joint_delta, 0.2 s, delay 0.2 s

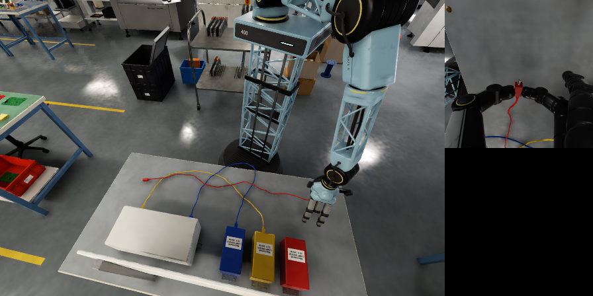R joints -50 80 8 86 -26 16 55, 420 542 875, -1 0 -100, 93 36 -1, 10, tips 0 -19 158, 30 94 177, 0 14 160, -30 94 176. Torso joints 898. Base. Camera 947 442 1712, -48 -40 -78, -62 78 -2

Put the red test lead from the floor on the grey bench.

R468543488449509498515490t500504498i500501500m500494497r500501500 B500500500
